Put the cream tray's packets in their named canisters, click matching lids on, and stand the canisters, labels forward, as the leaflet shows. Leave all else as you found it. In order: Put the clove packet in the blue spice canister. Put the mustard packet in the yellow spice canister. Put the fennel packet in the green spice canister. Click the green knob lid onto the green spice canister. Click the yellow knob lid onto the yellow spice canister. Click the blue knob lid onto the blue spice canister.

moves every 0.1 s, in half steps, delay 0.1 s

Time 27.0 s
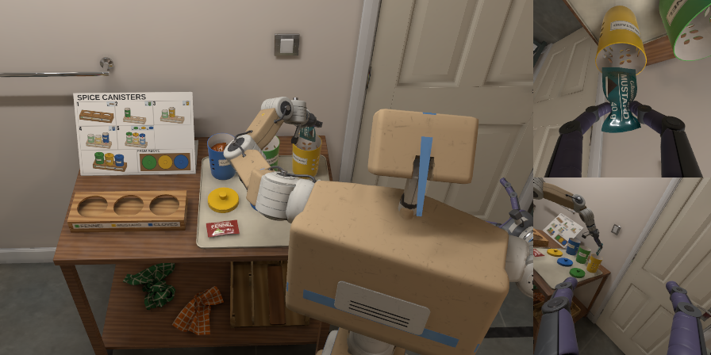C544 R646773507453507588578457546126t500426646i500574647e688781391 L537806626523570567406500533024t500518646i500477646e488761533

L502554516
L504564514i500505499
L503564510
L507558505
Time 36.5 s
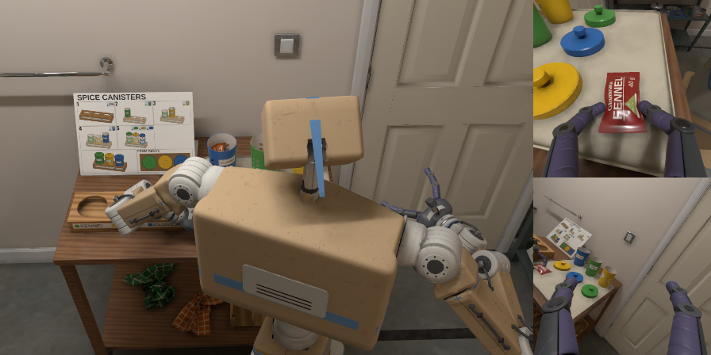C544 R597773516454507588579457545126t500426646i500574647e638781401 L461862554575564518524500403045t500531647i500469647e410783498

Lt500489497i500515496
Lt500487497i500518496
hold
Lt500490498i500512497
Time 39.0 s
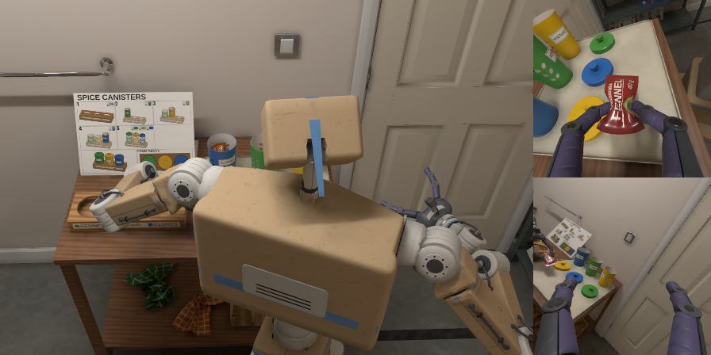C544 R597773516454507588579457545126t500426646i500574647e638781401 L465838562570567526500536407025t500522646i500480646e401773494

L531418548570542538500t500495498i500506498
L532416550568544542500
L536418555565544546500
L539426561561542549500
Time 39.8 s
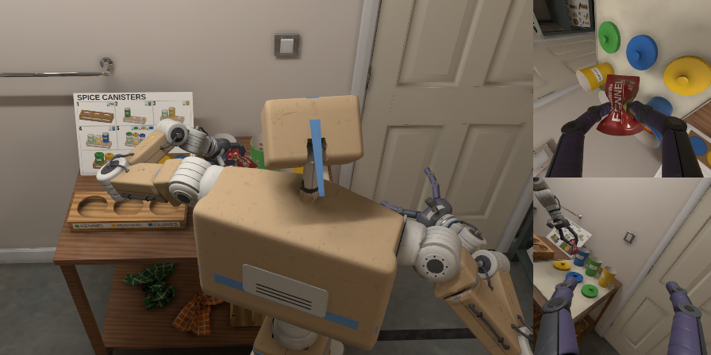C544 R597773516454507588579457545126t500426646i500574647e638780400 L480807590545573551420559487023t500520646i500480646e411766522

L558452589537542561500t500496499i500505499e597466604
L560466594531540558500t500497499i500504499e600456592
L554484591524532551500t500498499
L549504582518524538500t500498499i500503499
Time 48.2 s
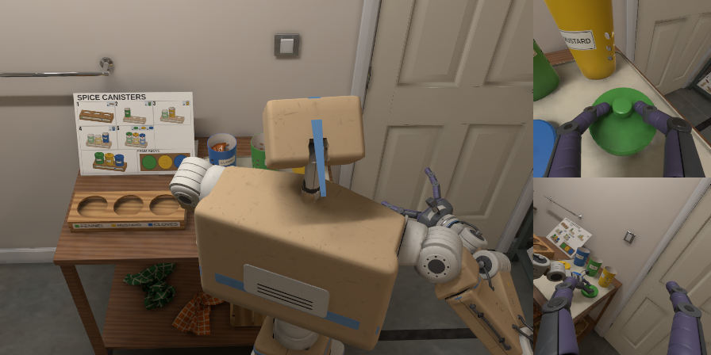C544 R597773516454507588579457545126t500426646i500574647e638781400 L539856590530551581594500465033t500525646i500475647e480801497

Li500505500
Lt500495500i500505500
L498496500t500499500i500502500
L498484500t500490497i500515495
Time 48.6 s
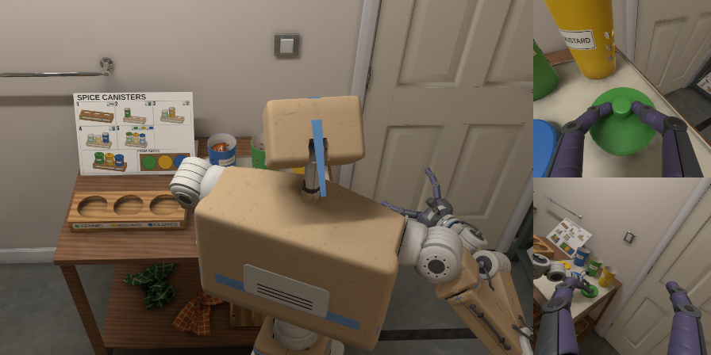C544 R597773516454507588579457545126t500426646i500574647e638781400 L539856590530551581594500465025t500521646i500479647e480801497

L496468500t500482492i500528487
L486444498500496500500t500475488i500537480e479508489
L474422499500492500500i500535481e475508487
L451412502500484500500t500475488i500536481e478508483
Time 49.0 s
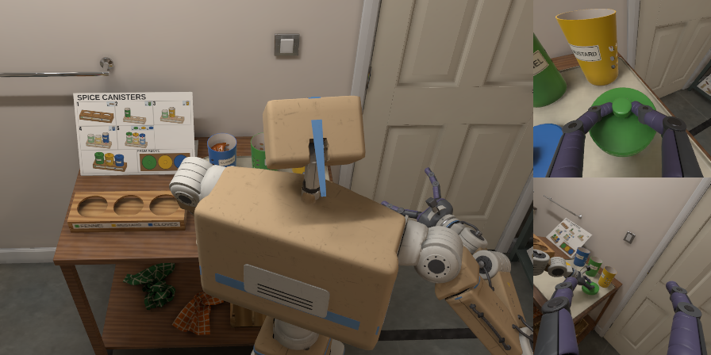C544 R597773516454507588579457545126t500426646i500574647e638781400 L537846590528551581595500468021t500519645i500481646e476802495

L433412504502476498500e486506484
L418416509502472500500
L412418514500472500500
L413422520500472500500
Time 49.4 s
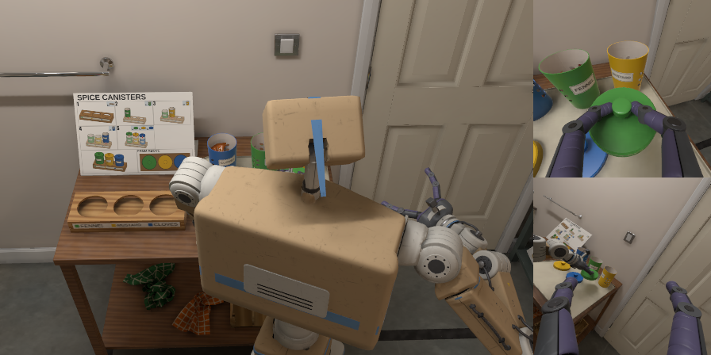C544 R597773516454507588579457545126t500426646i500574647e638781400 L520828592513551585599500485021t500519645i500481646e473803492

L419428521502474500500
L436444517500480500500
L456462511500488502500e503494523
L477478507500492502500
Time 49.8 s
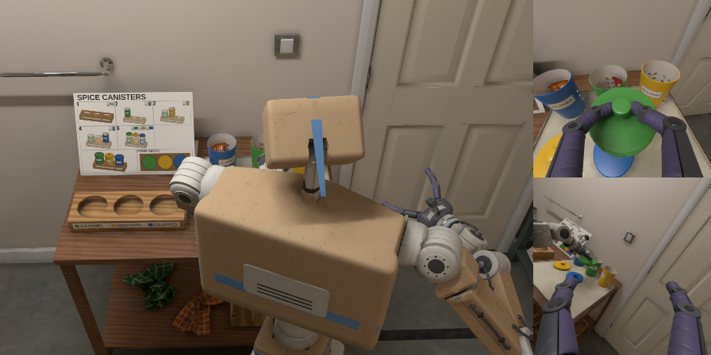C544 R597773516454507588579457545126t500426646i500574647e638781400 L507816596502551586600500498021t500519645i500481646e474802496

hold
hold
hold
hold
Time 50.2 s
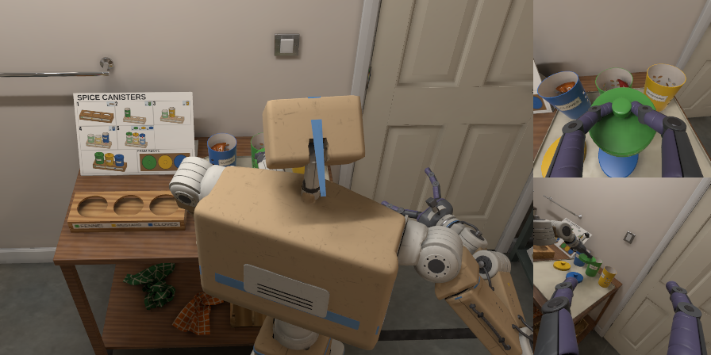C544 R597773516454507588579457545126t500426646i500574647e638780400 L506815596500551586600500500021t500519645i500481646e474802497

L494498515504494500500
L492500537508486499500
L491502563512478499500
L488502583514472502500
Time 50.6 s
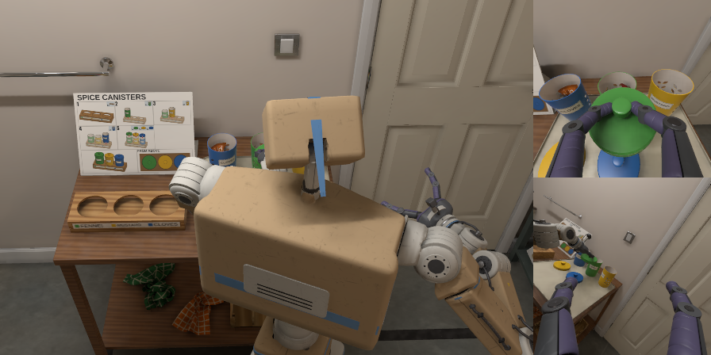C544 R597773516454507588579457545126t500426646i500574647e638781400 L505816604491547588600500510021t500519645i500481646e478800501

L488502589516470502500
L488502585516472502500
L489506559510480501500
L492510533506490501500
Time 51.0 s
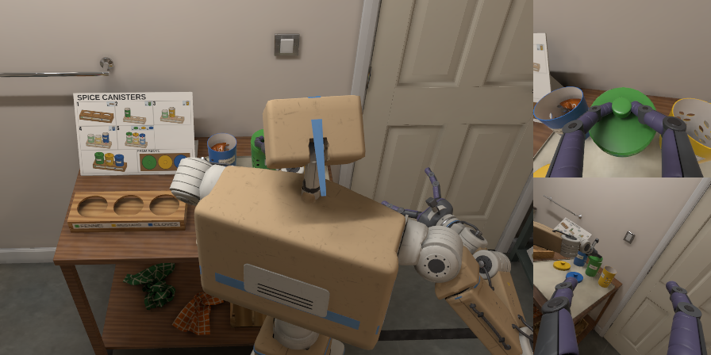C544 R598773516454507588579457545126t500426646i500574647e638780400 L502817621473538589596500529021t500519645i500481646e489789515

L492512517502496500500
L492510513
L493506511
L494504513498500498500
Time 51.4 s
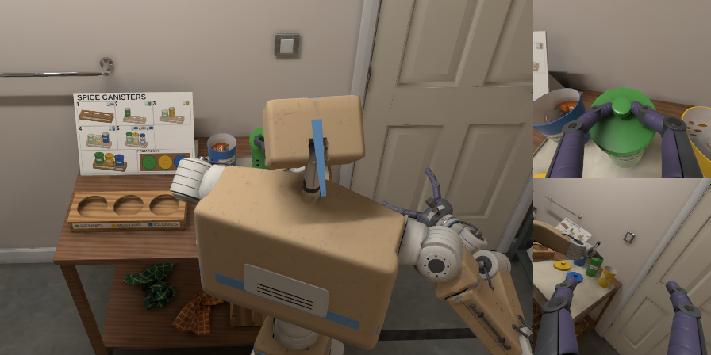C544 R597773516454507588579457545126t500426646i500574647e638780400 L501820625471537589595500531021t500519645i500481646e491786518

L495504511490500497500
L495504511483500494500
L493510507481500494500
L494514503483500494500
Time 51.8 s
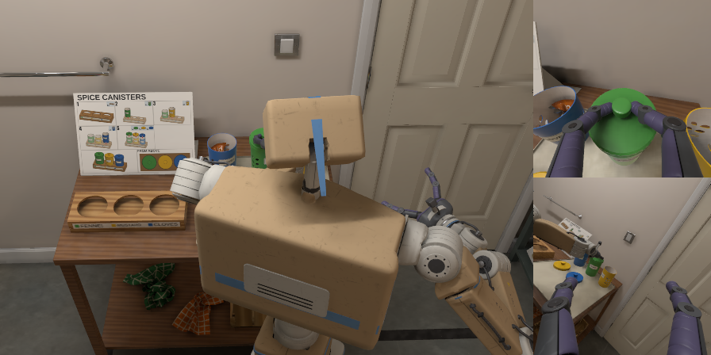C544 R597773516454507588579457545126t500426646i500574647e638780400 L501822628473546584595500531021t500519645i500481646e492783522

L496522500
L496524498496500498500
L497528494
L497532494
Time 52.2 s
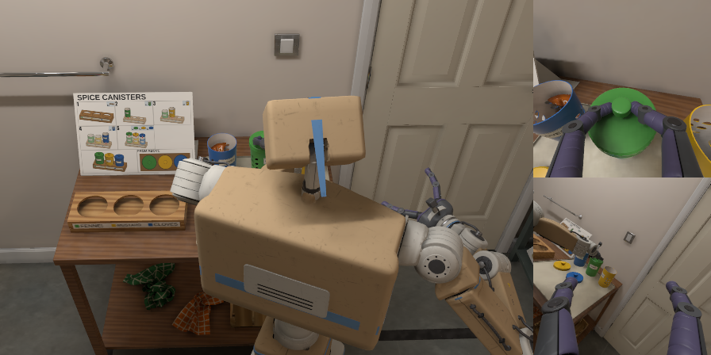C544 R597773515454507588579457545126t500426646i500574647e638780400 L501824628473549583595499531021t500518645i500481646e492781523

L497528494
L497520494
L496504496
L496484496e490510497
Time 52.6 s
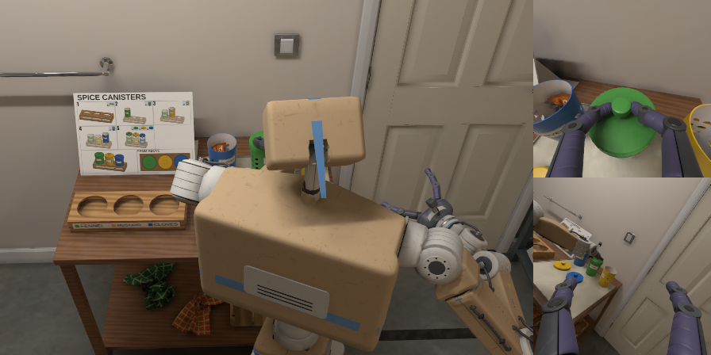C544 R597773516454507588579457545126t500426646i500574647e638781401 L501824628473550583595499531021t500518645i500481646e492781523

L497458494
L497432494
L498426484500504500500
L499434472500508500500
